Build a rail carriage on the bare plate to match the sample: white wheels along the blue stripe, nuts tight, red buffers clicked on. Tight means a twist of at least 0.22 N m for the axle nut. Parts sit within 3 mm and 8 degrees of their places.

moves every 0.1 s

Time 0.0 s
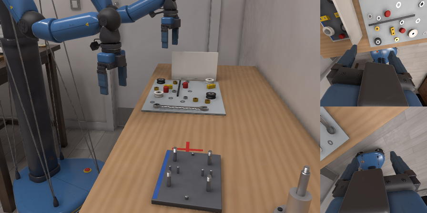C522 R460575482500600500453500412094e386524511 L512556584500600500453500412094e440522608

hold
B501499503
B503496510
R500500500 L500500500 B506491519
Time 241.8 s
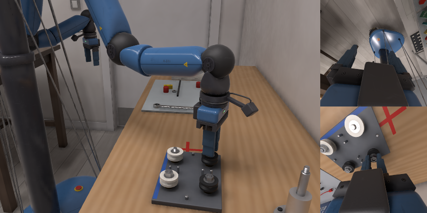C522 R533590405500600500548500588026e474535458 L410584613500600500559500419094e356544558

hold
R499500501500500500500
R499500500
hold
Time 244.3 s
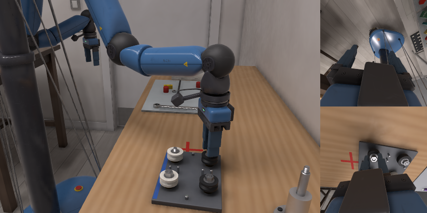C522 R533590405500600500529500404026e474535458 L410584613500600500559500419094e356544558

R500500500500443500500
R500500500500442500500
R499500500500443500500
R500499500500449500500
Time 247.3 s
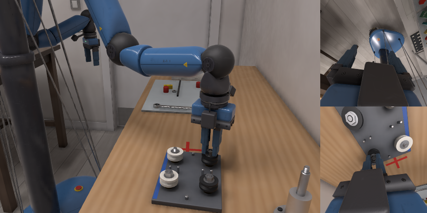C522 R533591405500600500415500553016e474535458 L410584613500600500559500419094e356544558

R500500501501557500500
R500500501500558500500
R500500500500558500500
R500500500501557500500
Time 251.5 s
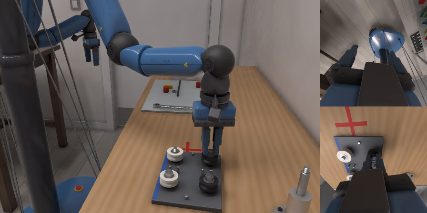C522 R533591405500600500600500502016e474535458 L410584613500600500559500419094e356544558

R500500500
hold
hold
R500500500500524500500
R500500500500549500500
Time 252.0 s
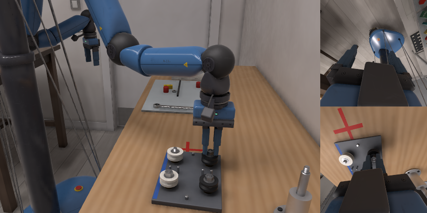C522 R533591405500600500599500486016e474535458 L410584613500600500559500419094e356544558

R500500500500557500500
R500500500500558500500
R500500500500558500500
R500500500500557500500
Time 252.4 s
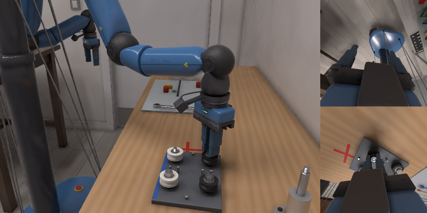C522 R533591405500600500542500409016e474535458 L410584613500600500559500419094e356544558

R500500500500557500500
R500500500500558500500
R500500500500558500500
R500500500500557500500
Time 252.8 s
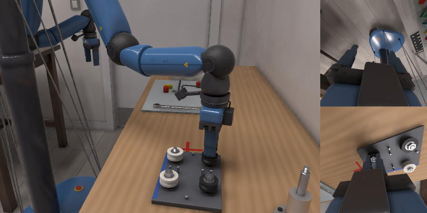C522 R533591405500600500456500410016e474535458 L410584613500600500559500419094e356544558

R500500500500557500500
R500500501500558500500
R500500501500558500500
R500500501500557500500
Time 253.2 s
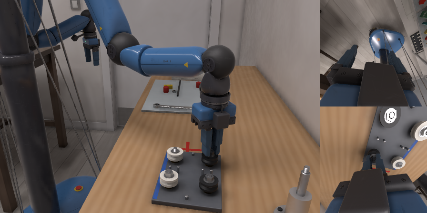C522 R533591405500600500402500478016e474535458 L410584613500600500559500419094e356544558

R500500501500557500500
R500500501500558499500
R500500501500558499500
R500500501501557500500
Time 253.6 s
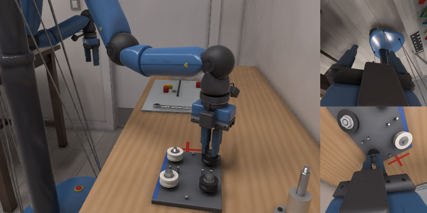C522 R533591405500600500422500562016e474535458 L410584613500600500559500419094e356544558

R500500501501557500500
R500500501500558500500
R500500500500558500500
R500500500500556500500
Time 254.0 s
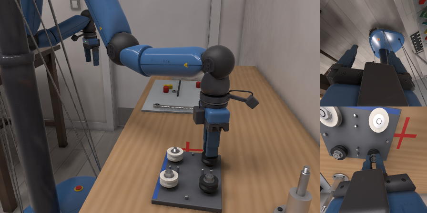C522 R533591405500600500499500600016e474535458 L410584613500600500559500419094e356544558

R500500500500551500500
R501500500500543500510
R501500500500525500500
hold
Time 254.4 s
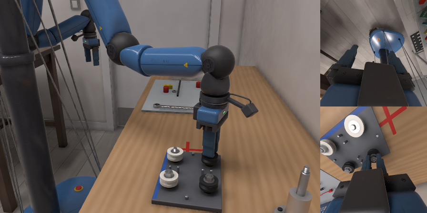C522 R533591405500600500548500588025e474535458 L410584613500600500559500419094e356544558

R500500500500501500500
hold
hold
hold
R500500500500475500500
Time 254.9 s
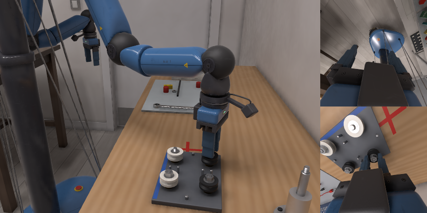C522 R533591405500600500549500587026e474535458 L410584613500600500559500419094e356544558

R500500500500450500500
R500499500500443500500
R500499500500443500500
R500500500500443499500
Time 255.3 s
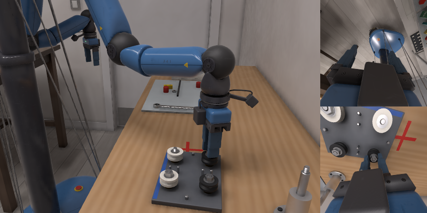C522 R533591405500600500469500595026e474535458 L410584613500600500559500419094e356544558

R500500500500442499500
R500500500500442500500
R500500500500443500500
R500500500500443500500
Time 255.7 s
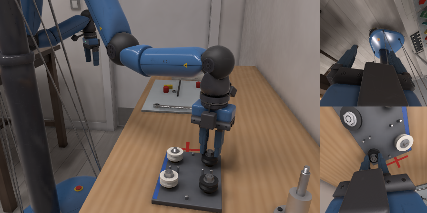C522 R533591405500600500411500546026e474535458 L410584613500600500559500419094e356544558

R499500500500442500500
R499499500500442500500
R500499500500443500500
R500500500500443500500
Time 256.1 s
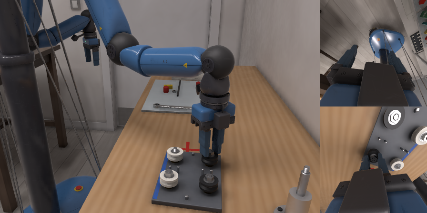C522 R533591405500600500413500450026e474535458 L410584613500600500559500419094e356544558

R500500500499442500500
R500500500499442500500
R500500501500443500500
R500500501500443500500
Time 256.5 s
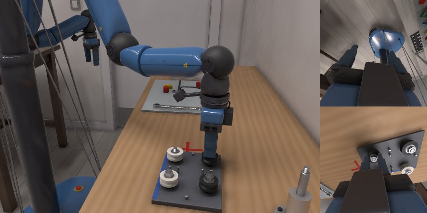C522 R533591405500600500474500403026e474535458 L410584613500600500559500419094e356544558

R500499500500443500500
R500499500500442500500
R500500500500442500500
R500500500500443500500
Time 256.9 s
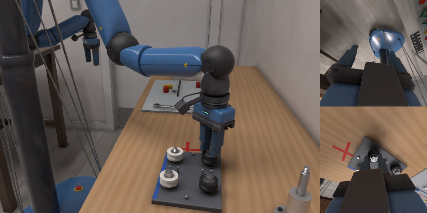C522 R533591405500600500567500426026e474535458 L410584613500600500559500419094e356544558

R500500500500444500500
R500500500499449500500
R500499500499457500474
R500499500500475500500
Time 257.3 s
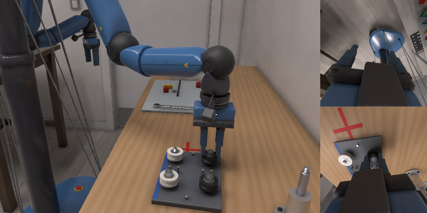C522 R533591405500600500599500487026e474535458 L410584613500600500559500419094e356544558

hold
R500500500500499500500
hold
R500500500
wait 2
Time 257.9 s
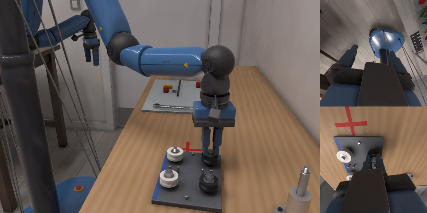C522 R533591405500600500600500502016e474535458 L410584613500600500559500419094e356544558

R500500500500524500500
R500500500500549500500
R500500500500556500500
R500500500500556500500
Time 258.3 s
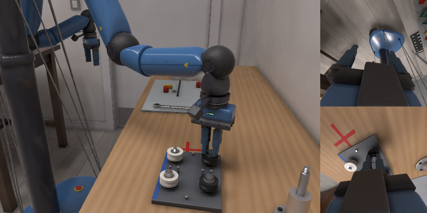C522 R533591405500600500589500455016e474535458 L410584613500600500559500419094e356544558

R500500500500556500500
R500500500500556500500
R500500500500556500500
R499500500500557500500
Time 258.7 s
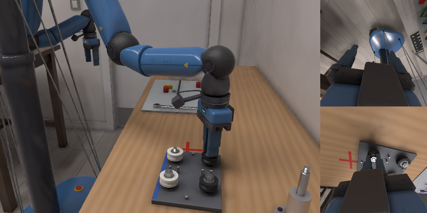C522 R533591405500600500513500401016e474535458 L410584613500600500559500419094e356544558

R499500500500556500500
R499500500500556500500
R500500501500557500500
R500500501500557500500
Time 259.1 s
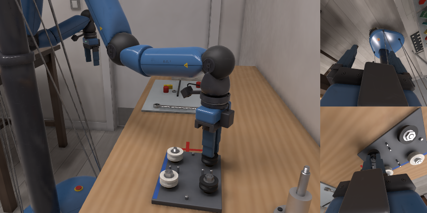C522 R533591405500600500432500427016e474535458 L410584613500600500559500419094e356544558

R500500501500556500500
R500500501500556500500
R500500501500556500500
R500500501500555500500
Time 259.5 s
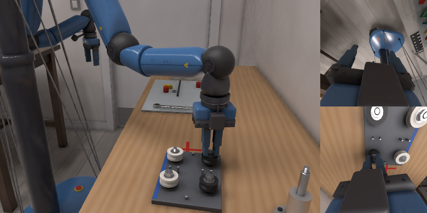C522 R533591405500600500400500494016e474535458 L410584613500600500559500419094e356544558

R500500501500550499500
R500500501500543499500
R500500501500534500500
R500500501501528500500
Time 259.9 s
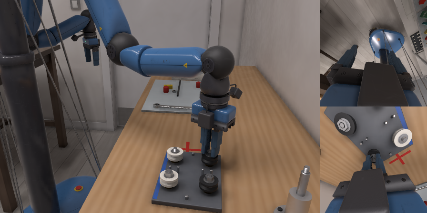C522 R533591405500600500423500564016e474535458 L410584613500600500559500419094e356544558

R500500501501522500500
R500500500500517500500
R500500500500512500500
R500500500500509500500
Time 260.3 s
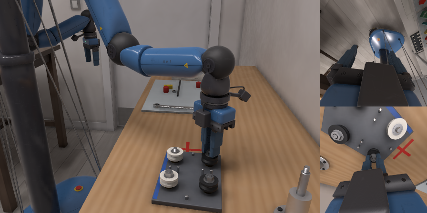C522 R533591405500600500441500581018e474535458 L410584613500600500559500419094e356544558

hold
hold
R499500500500501500510
hold
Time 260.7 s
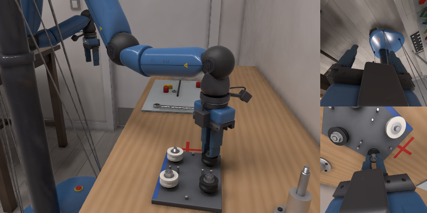C522 R533591405500600500445500583018e474535458 L410584613500600500559500419094e356544558

hold
hold
hold
hold
hold
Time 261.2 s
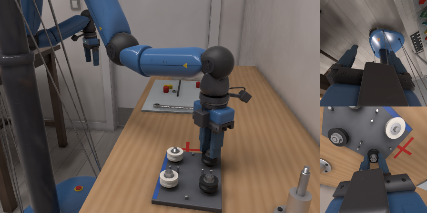C522 R533591405500600500446500584028e473535458 L410584613500600500559500419094e356544558

R501494500500493500500
R500488503500486500500
R498486516500482500500
R496488532500479500500
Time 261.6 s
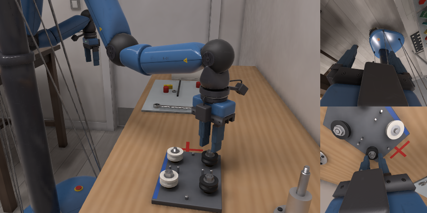C522 R533587408500600500431500573028e473536460 L410584613500600500559500419094e356544558

R494492549500476500500
R492497561500474500500
R492499565500472500500
R492500566501471501500
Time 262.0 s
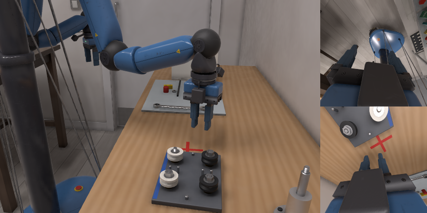C522 R530585433501600499408501540028e463544475 L410584614500600500559500419094e356544558

R492501566501470501500
R492501566501468500500
R492500566501467500500
R492500567500467500500
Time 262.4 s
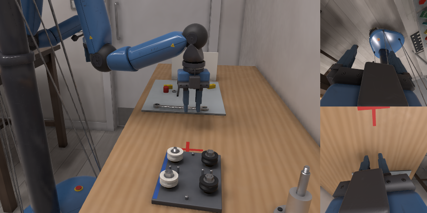C522 R526585462500600500400500492028e452548486 L410584613500600500559500419094e356544558

R492501567500467500500
R492501567501467500500
R492500567501468501500
R492500566501468501500
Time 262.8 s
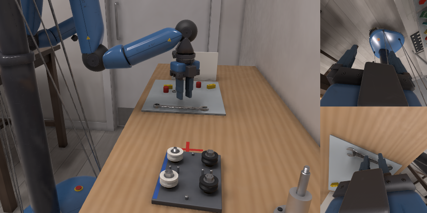C522 R522585492500600499416500445028e445548491 L410584614500600500559500419094e356544558

R492500566501469500500
R492501567501470500500
R492501567501472500500
R492501566501474501500
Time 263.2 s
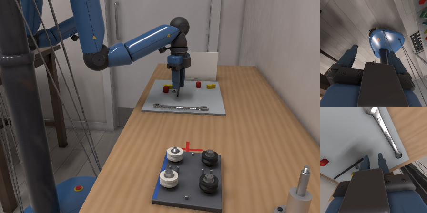C522 R518585521501600499450499413028e446548493 L410584613500600500559500419094e356544558

R493503562501476501500
R494508555501477500500
R496512539501480500500
R498514524501484500500
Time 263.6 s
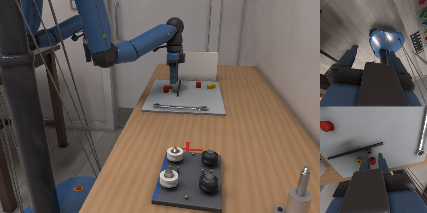C522 R515587543500600499480499402028e451547500 L410584614500600500559500419094e356544558

R499512512501491500500
R500507505501497500500
R500503501
R500501500
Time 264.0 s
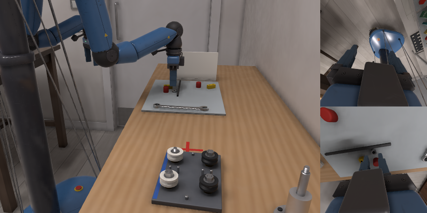C522 R515592547500600500491500400028e452547500 L410584613500600500559500419094e356544558

hold
hold
hold
R500508500500501500500
R500515499500502500500
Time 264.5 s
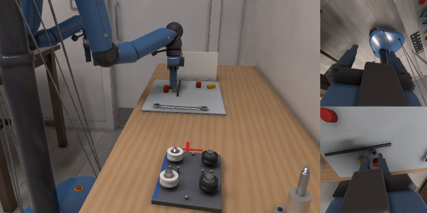C522 R515593547500600500490500400028e451547500 L410584613500600500559500419094e356544558

R500517499
R500516499
R500510500
hold
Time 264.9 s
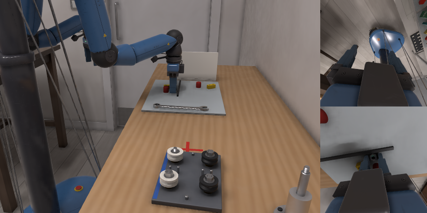C522 R515600547500600500489500401028e451547500 L410584613500600500559500419094e356544558

hold
R500499500500500500472
hold
hold
hold
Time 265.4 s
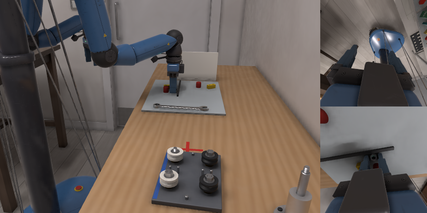C522 R515600547500600500489500401024e451547500 L410584613500600500559500419094e356544558

hold
hold
hold
hold
R500486500500495500500
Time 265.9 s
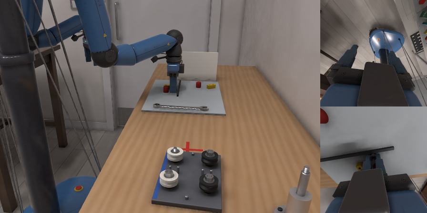C522 R515599547500600500490500400016e451547500 L410584613500600500559500419094e356544558

R500472498500490500500
R499468489500486500500
R499471476500484500500
R498481458500483501500
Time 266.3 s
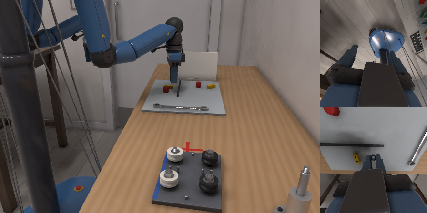C522 R515586540501600501513501401016e450548498 L410584614500600500559500419094e356544558

R498491442499481501500
R498497435499480500500
R497500434499479500500
R497501434499477500500
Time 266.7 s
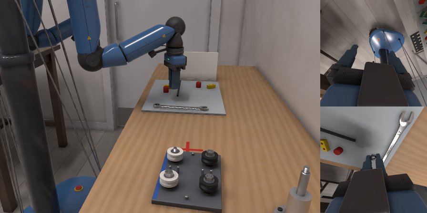C522 R514585511500600501543501410016e441549491 L410584613500600500559500419094e356544558

R498501434499476500500
R498501434499476499500
R498501434498476499500
R498501433498475500500
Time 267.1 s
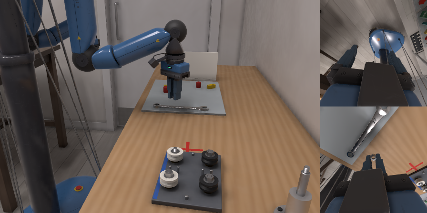C522 R513585482501600501573500432016e437549490 L410584614500600500559500419094e356544558

R498501433499475500500
R498500433499475500500
R498500433498475500500
R498500434498476500500
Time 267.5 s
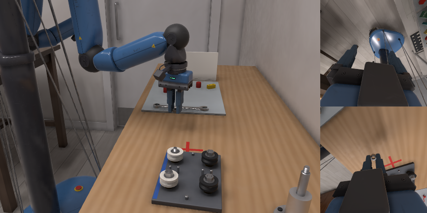C522 R513585456501600501592500460016e443549488 L410584613500600500559500419094e356544558

R498501434499477500500
R498501435499477500500
R498500437499478500500
R498500444499479500500
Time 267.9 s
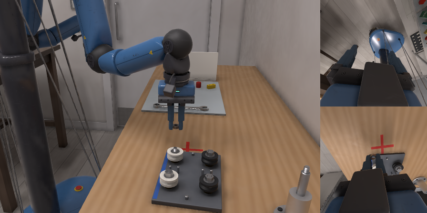C522 R512585425500600501600500498016e453547478 L410584613500600500559500419094e356544558

R498501454498480500500
R498501464498482500500
R499501473499484500500
R500502482500486500500
